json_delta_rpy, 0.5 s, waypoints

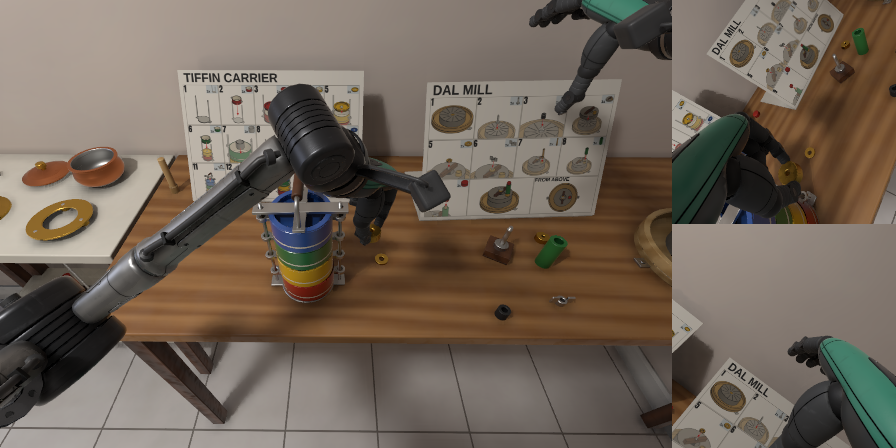R 578 -295 379, 56 10 -82, 81 14 57, 96, tips 15 -19 120, 21 113 120, 3 113 122, -12 114 118, -26 105 102. L 424 -52 210, 0 -1 -100, -83 56 -1, 11, tips 15 -29 124, 15 -65 125, 6 -45 63, -10 -42 56, -22 -42 51. Base. Head 0 42. Camera 112 0 541, 70 0 -72, 0 -100 0

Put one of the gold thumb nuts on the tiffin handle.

{"right": {"position": {"x": 0.0, "y": 0.1, "z": 0.0}, "thumb": {"thumb_x": -0.7, "thumb_y": -0.2, "thumb_z": -0.4}, "index": {"index_x": 0.0, "index_y": -0.1, "index_z": -0.6}, "middle": {"middle_x": 0.0, "middle_y": -0.3, "middle_z": -0.1}, "ring": {"ring_x": 0.0, "ring_y": 0.2, "ring_z": -0.1}, "little": {"little_x": -1.2, "little_y": 2.4, "little_z": -1.8}}, "left": {"position": {"x": 20.3, "y": 67.3, "z": 84.9}, "rotation": {"roll": 0.3, "pitch": 0.0, "yaw": 8.1}, "grip": 0.00, "thumb": {"thumb_x": 1.0, "thumb_y": -8.7, "thumb_z": -2.1}, "index": {"index_x": 0.9, "index_y": 7.4, "index_z": -1.8}, "ring": {"ring_x": -0.1, "ring_y": -0.2, "ring_z": -0.1}, "little": {"little_x": 0.3, "little_y": 0.0, "little_z": -0.1}}, "base": {"forward": -0.2, "left": -0.1, "turn_left": 0.0}}
